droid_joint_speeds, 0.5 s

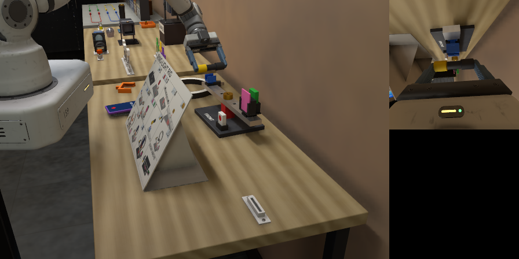R joints -60 73 55 -38 90 142, 482 450 858, 29 -73 -62, 93 37 0, 92. Torso joints 543. Base. Camera 461 -764 1220, -3 90 -44, 100 2 -2

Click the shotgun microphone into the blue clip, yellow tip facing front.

[0.00, 0.02, -0.01, 0.00, -0.01, 0.02, 0.26, 0.000, 0.000, 0.000, 0.000]
